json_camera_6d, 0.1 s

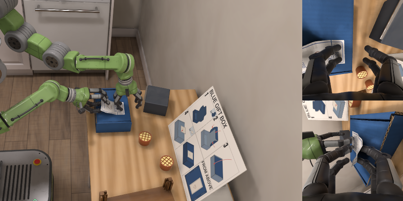R -208 8 1572, 80 19 57, -53 67 53, 25, tips 19 -17 146, 18 24 146, -18 17 146, -18 -17 147. L -102 18 1611, 4 67 74, 99 -14 8, 57, tips 18 37 146, 18 -36 147, -18 -37 147, -18 36 146. Base. Camera 1264, 14 -69 -71
{"right": {"position": [-0.208, 0.008, 1.572], "rotation": [0.280, 0.723, -0.632, -0.528, 0.666, 0.528], "gripper": 0.025, "thumb": [0.019, -0.017, 0.146], "index": [0.018, 0.024, 0.146], "middle": [-0.018, 0.017, 0.146], "ring": [-0.018, -0.017, 0.147]}, "left": {"position": [-0.102, 0.018, 1.611], "rotation": [-0.155, -0.725, 0.671, 0.987, -0.141, 0.076], "gripper": 0.057, "thumb": [0.018, 0.037, 0.146], "index": [0.018, -0.036, 0.147], "middle": [-0.018, -0.037, 0.147], "ring": [-0.018, 0.036, 0.146]}, "base": [0.000, 0.000, 0.000]}

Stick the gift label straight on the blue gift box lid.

{"right": {"position": [-0.211, 0.009, 1.571], "rotation": [0.279, 0.723, -0.633, -0.529, 0.665, 0.527], "gripper": 0.024, "thumb": [0.018, -0.017, 0.146], "index": [0.018, 0.022, 0.146], "middle": [-0.018, 0.016, 0.146], "ring": [-0.018, -0.017, 0.147]}, "left": {"position": [-0.104, 0.024, 1.617], "rotation": [-0.157, -0.727, 0.668, 0.986, -0.147, 0.072], "gripper": 0.061, "thumb": [0.019, 0.037, 0.146], "index": [0.018, -0.040, 0.148], "middle": [-0.018, -0.039, 0.148], "ring": [-0.018, 0.037, 0.146]}, "base": [0.000, 0.000, 0.000]}
